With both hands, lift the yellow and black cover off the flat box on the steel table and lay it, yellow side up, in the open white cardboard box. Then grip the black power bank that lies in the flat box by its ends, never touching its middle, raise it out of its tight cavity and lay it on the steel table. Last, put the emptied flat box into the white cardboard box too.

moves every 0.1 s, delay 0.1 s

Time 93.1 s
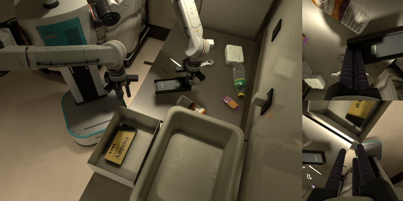C557 R472703383506600494445498416035e372626370 L550725419501600500401501487009e510603487

L469498512500483501500
L469499511500483501500
L469499510500483501500
L469499509500483501500
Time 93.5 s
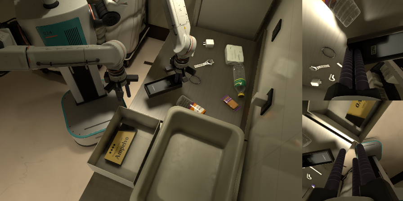C557 R472703383506600494445498416035e372626370 L536726424501600500408501461009e500595486

L468501508500483501500
L467505508500483501500
R500501501 L468509508500483501500
R504512505 L473517506500486501500
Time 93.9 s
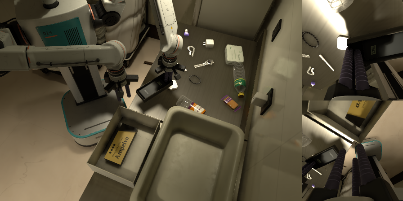C557 R472703383506600494445498416035e372626370 L523728427501600501421501438009e490588481

R509524510 L480524504499491501500e505506480
R513532512500499500500 L489529502499495501500e514511479
R515534513 L496528501e517514479
R514535514 L498521501
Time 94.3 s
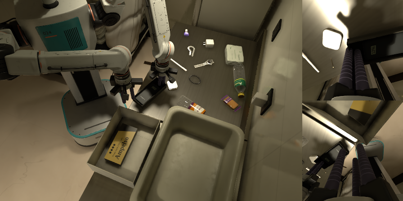C557 R477714387505600495446498416035e377631370 L516739429500600501430501428009e489589471

R512535514 L498513500
R510533512500500499500 L497510500
R507531509 L498510501499500500511
R504527505
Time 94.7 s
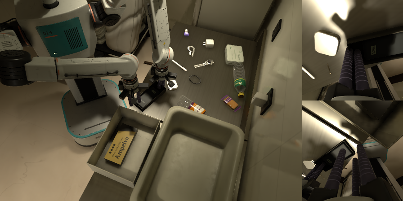C557 R482730393505600495446498416035e386640371 L516747429500600501430501429009e492593465

R501522502
R499511501
L498499501
hold
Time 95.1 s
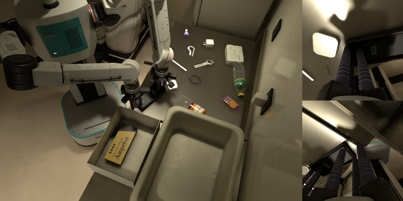C557 R483738394506600495446499416035e389645371 L516748429500600500430500429020e493594464

hold
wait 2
R499504501
R499509502
R499512502 L499499500
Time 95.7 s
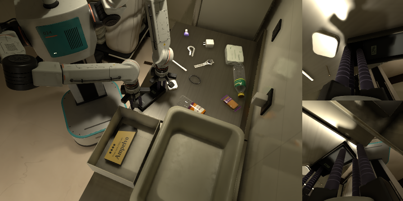C557 R483738394506600495446499416035e389646371 L516748429500600500430500429020e494594464

R499512501
R498510501
R499507501
R500504502
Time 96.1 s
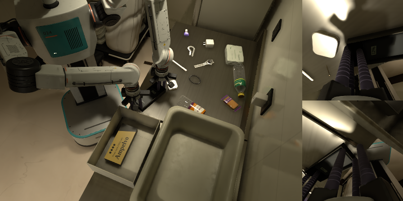C557 R483744394506600495446499416035e390649371 L516748429500600500430500429020e494594464

R502501504
R503501506
R504501505
R503501504
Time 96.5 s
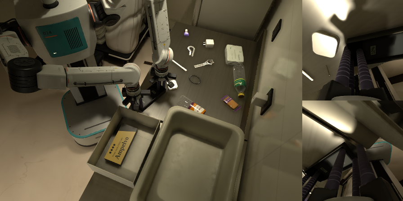C557 R484745395506600495446499416035e391649372 L516748429500600500430500429020e494594464

R502500504
R501497503
R499493502
R497490499
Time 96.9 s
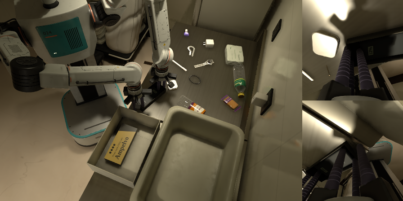C557 R486744396506600495446499416035e392649373 L516748429500600500430500429020e494594464

R494490496
R493491494
R493492495
R496495498
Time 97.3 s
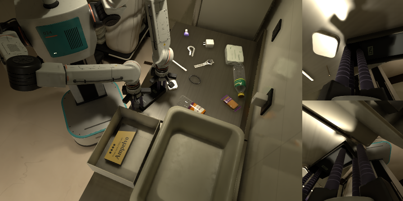C557 R484741395506600495446499416035e390647372 L516748429500600500430500429020e494594464

R498498500
R499499500
hold
R499500500
R499506500 L499499502
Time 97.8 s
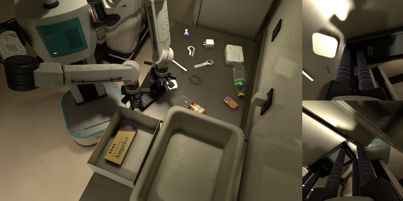C557 R483740394506600495446499416035e389646371 L516748429500600500430500429020e494594464

R499512500 L500499504500500500480
R499513500
R499510500
R499506500
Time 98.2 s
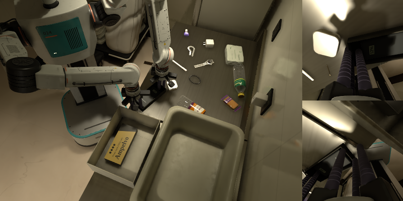C557 R483744394506600495446499416036e390649371 L516748429500600500430500429009e494594465

hold
R500502502
R502502503
R503502504
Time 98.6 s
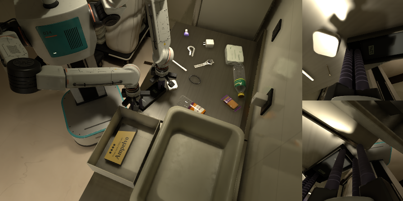C557 R484745394506600495446499416035e390650371 L516748429500600500430500429009e494594464

R502502505
R501502504
R500501502 L499499501500500500511
R499497501
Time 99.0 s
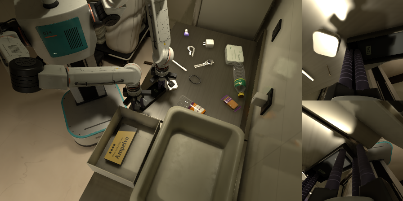C557 R485745395506600495446499416035e392650372 L516748429500600500430500429009e494594464

R498492500
R495489497
R494489496
R495493497 L498498500
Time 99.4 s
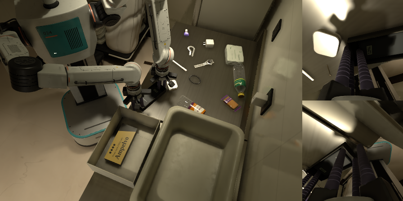C557 R484743395506600495446499416035e391648372 L516748430500600500430500429020e494594465

hold
hold
hold
hold
R499504501
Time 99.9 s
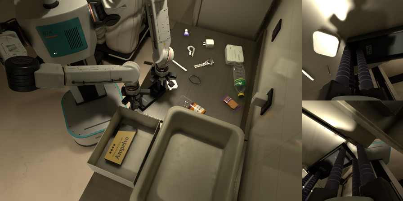C557 R484741394506600495446499416035e390647371 L516748430500600500430500429020e494594465

R499508501
R499510501
R499509501
R499509501
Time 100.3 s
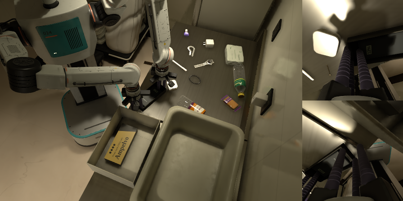C557 R484744394506600495446499416035e390649371 L516748430500600500430500429020e494594465

R499508501
R500505502 L498499499
R502501503 L497499498
R503499504 L497499498
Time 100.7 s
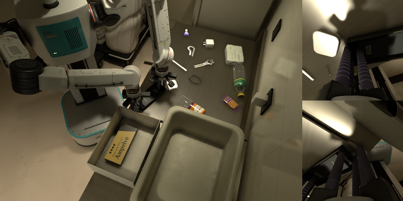C557 R484748394506600495446499416035e391651371 L516748429500600500430500429020e494594465

R504497505 L496498497
R503490506500500499503 L496491497499500500500
R503482506 L495482498
R502476506501499499500 L495476498
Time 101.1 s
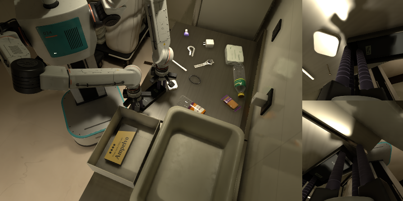C557 R484747394505600494446498416033e392650372 L516747429501600501430501428020e492593465

R502475506 L494476497
R503475505 L495476496
R503477506 L496479497
R503485506 L496487497
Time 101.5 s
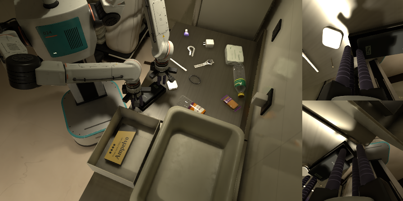C557 R484738395505600494446497416033e391645373 L516737430501600501431501428019e487589472

R502493506 L495494497
hold
hold
hold
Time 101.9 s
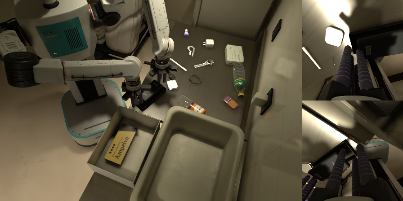C557 R484734395505600494446497416034e390643373 L516734430501600501431501428019e485587474

R514495497 L507497488
R525494488 L518495479
R531495484 L524496475e522513496
R532497484 L525498475499501501500
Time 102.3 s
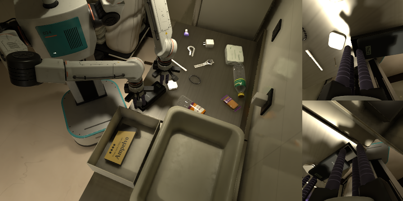C557 R489733391505600494446497416034e393645375 L521733426501600501431501428019e488589473

R528504487501499497500 L521505478
R522513491 L515513482
R513521497 L506521487
R507524502 L500524493
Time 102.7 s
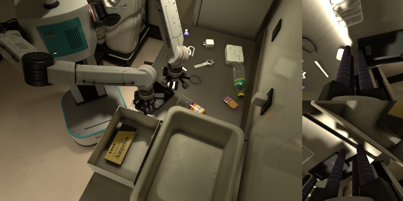C557 R500737383505600494447498415034e400651380 L532736418501600501430501428019e496595468

R503521505 L497521496
R502516506 L495517497
R502511507 L495512497
R502508506 L496508497
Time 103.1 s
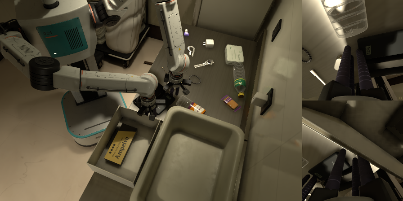C557 R501746382506600494447498415034e402657380 L533746417501600501430501428019e501600462

R501504504 L497504498
R499500503 L498500500
R497499501 L500498502
R496499500 L502499503
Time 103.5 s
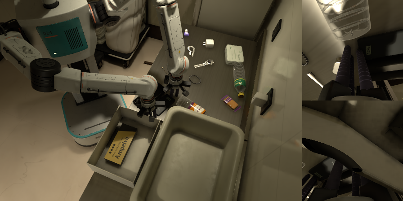C557 R501749382506600494447498415035e402659379 L533749417501600501430501428020e502602461

R496498499
hold
hold
hold
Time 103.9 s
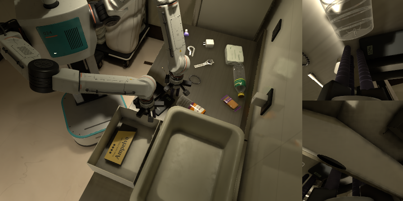C557 R500749381507600495447499415036e401659378 L534749417500600500430500429020e503602462

R499483500 L498481501
R498466501500500500503 L496465503
R493455503500500500503 L487461509498500498500
R487455505501500500511 L475467517497500496500e473475526
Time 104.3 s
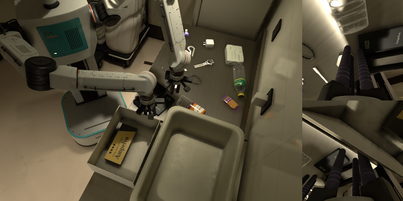C557 R500740382507600495447499415036e400655378 L533739418501600499430500428020e499598466

R477461508501500499500 L466478523496499495500e469476523
R465468512501500499518 L463492525495499495500e468480513
R457473515502500499500 L471507520496499496500
R454476516503500499511e460478482 L483516512
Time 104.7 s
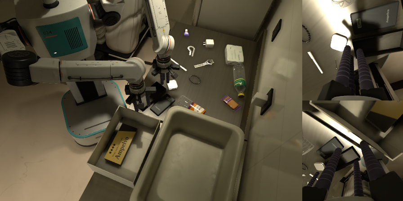C557 R488723386509600496447501415057e390642373 L519733428508599492431500428020e485586476

R453478516503500499500e459479485 L493512505
R453479517503500499510 L498504502500500500500
R452478518
R451477518502500499511
